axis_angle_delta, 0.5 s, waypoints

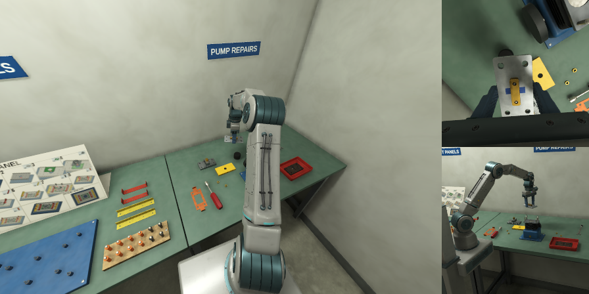R 628 -192 194, 0 0 -100, -92 39 0, 58. Base. Head -20 41. Camera 3 121 727, 71 -26 -66, -35 -94 0

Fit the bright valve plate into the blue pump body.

position: -15.9 -8.1 0.7; rotation: 0.01 0.01 1.00 28.2; gripper: 4.7
base: 0.0 0.0 0.0
